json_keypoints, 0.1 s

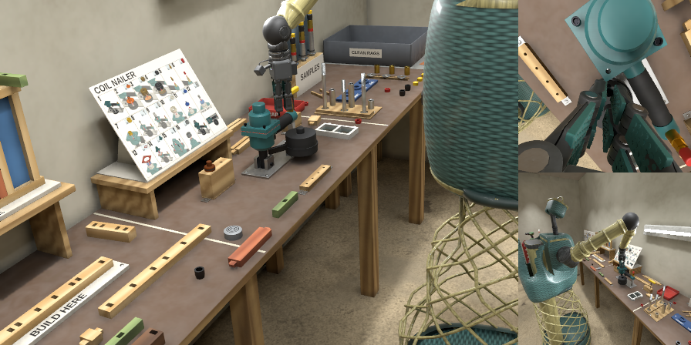R 655 -238 205, 0 0 -100, 53 -85 0, 8. Base. Camera 13 1521 845, 35 -84 -42, -93 -35 -9
{"arm": {"points": [655.6, -238.9, 324.7, 647.8, -226.4, 204.7, 662.8, -250.5, 204.6]}, "base": [0.0, 0.0, 0.000]}

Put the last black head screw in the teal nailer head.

{"arm": {"points": [656.4, -238.6, 323.4, 650.7, -229.4, 203.4, 661.4, -246.8, 203.3]}}
